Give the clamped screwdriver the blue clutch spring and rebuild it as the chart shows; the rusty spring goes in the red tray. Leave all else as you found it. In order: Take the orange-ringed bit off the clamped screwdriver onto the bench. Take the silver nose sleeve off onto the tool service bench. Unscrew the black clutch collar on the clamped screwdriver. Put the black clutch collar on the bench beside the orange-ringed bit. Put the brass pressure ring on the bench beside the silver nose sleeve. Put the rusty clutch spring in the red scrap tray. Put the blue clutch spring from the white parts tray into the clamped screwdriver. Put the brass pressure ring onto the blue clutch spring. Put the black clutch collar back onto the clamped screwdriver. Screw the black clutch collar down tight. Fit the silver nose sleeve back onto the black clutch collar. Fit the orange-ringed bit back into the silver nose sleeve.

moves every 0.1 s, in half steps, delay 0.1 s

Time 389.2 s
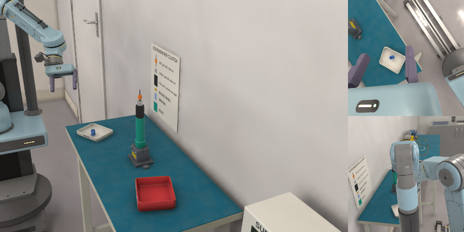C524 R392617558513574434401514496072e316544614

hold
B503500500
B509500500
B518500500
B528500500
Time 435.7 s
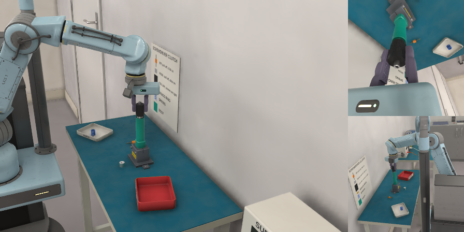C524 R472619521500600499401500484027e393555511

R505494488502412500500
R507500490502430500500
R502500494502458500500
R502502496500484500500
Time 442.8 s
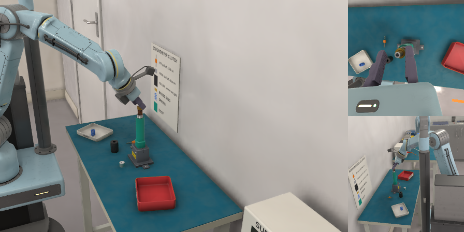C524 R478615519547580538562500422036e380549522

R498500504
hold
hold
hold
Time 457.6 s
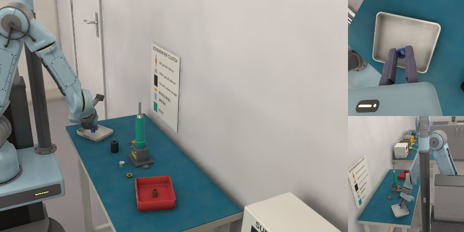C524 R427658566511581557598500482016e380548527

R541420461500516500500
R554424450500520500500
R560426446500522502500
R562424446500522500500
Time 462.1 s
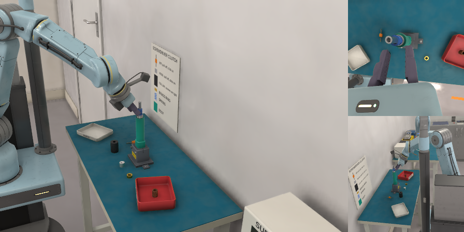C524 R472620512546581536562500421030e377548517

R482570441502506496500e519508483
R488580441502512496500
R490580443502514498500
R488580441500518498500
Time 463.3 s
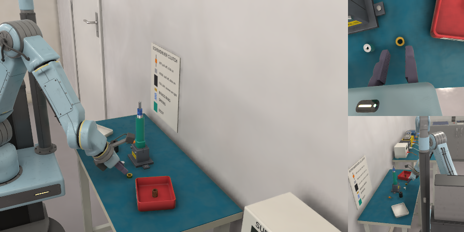C524 R466659489555579528545500411030e392557503

hold
R506506504
R512514507
R515522509
R517526511500502500500
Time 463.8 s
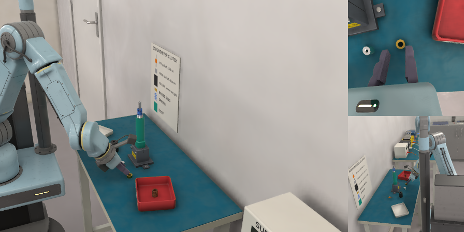C524 R468661490555579528545500411030e394558502

R515522509
R512516507
R506508502
hold
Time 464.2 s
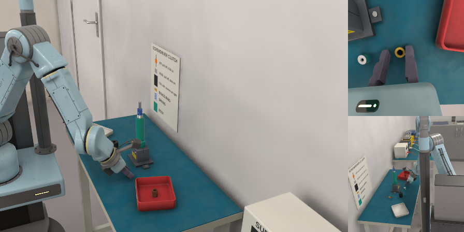C524 R471665492555579527544500410030e398560502

hold
hold
R498500504500500500470
R498500506
R498500506
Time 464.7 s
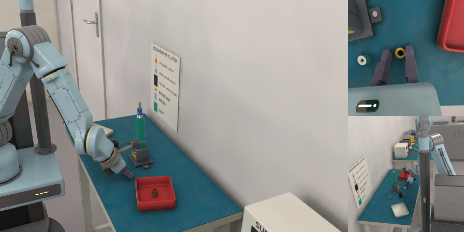C524 R471665492555579527544500410023e398560502

R498498502
R500488500
R500472500
R502448504500498500500
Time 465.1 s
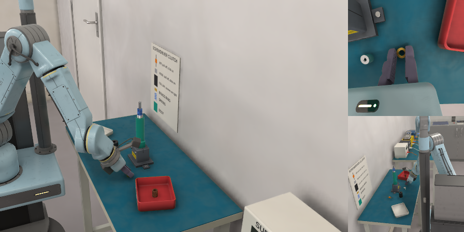C524 R470663493555579527544500410017e397560502

R501428508
R503416518500496500500
R504406526500492500500
R504406528500492500500
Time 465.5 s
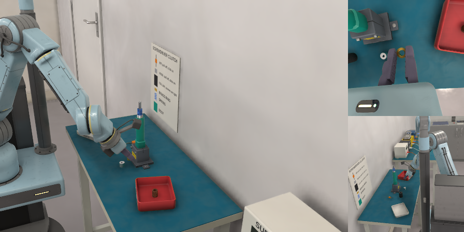C524 R471647496554579529547500412017e389554508

R504404530500492500500
R506406530500492500500
R506406530500492500500
R506406530500494500500
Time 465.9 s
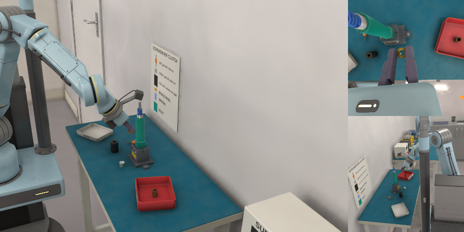C524 R472626502553579532552500414017e379549514

R508406533500492500500
R513416545500490500500
R518430555500488500500
R520464558500488500500
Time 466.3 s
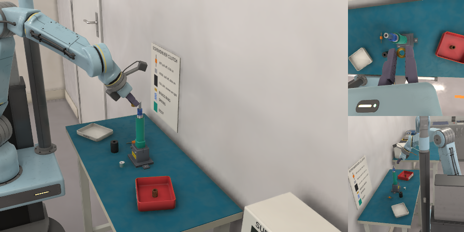C524 R474606511550579535557500418017e374547518

R521496550500490500500
R514518531500494500500
R505524510
R500516500
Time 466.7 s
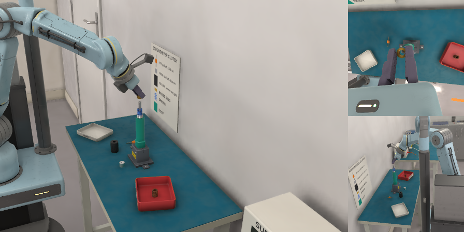C524 R478606520548579538562500422017e376547519

hold
R500500500
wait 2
R500504500
R500508500
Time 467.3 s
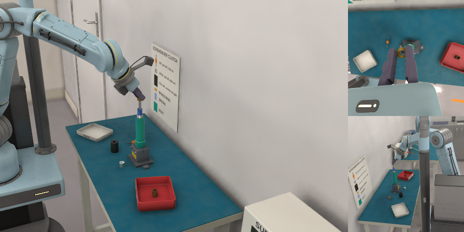C524 R478607520548579538562500422017e376547519

R500510500
R500512500
R500518500
R500524500
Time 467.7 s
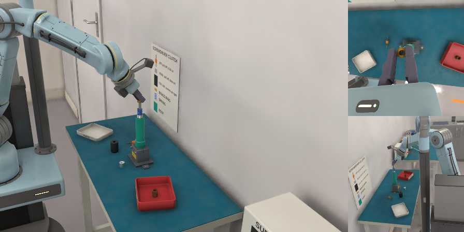C524 R478609520548579538562500422017e377548519

R500524500
R500520500
R500514500
R500510500
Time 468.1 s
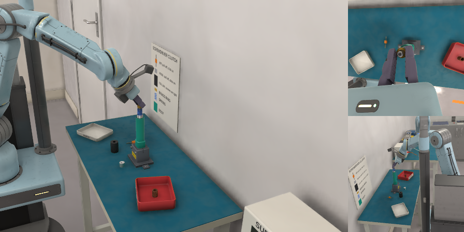C524 R478614520548579538562500422017e378548519

hold
hold
R500502500500498500525
hold
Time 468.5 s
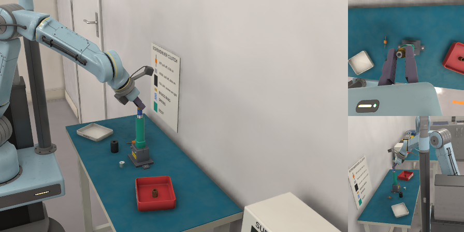C524 R478615520548579538562500422017e378548519

hold
hold
R500498500
hold
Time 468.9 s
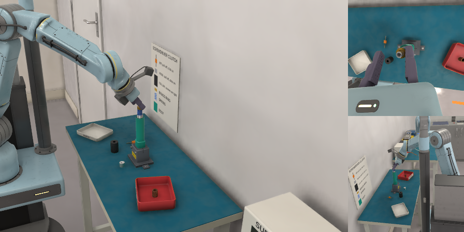C524 R478615520548579538563500422042e379548519

hold
R502500496
R497498492
R485494485
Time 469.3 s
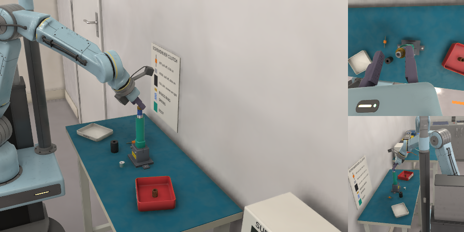C524 R478615519548579538563500422042e379548519

R467498484498496504500
R447512484493486510500
R434534495485474515500
R433554513478462521500
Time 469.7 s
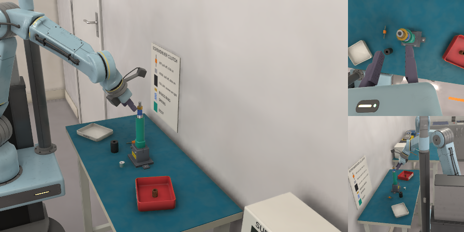C524 R469617516541582539568500427042e375547518

R440564528474448520500
R452562533473436518500
R464550533473428512500
R477538534475426508500
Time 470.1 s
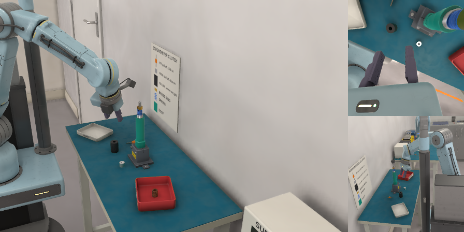C524 R456630523511594531595499468042e378548519

R486530531480422505500
R492524529484422501500e527510516
R494520530484422497500
R496516530486422495500
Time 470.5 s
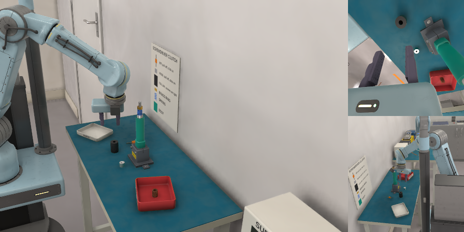C524 R454636529496598521598500519042e383550521

R496514528488422495500
R496514528488422493500
R494514528491420489500
R492518524493420489500
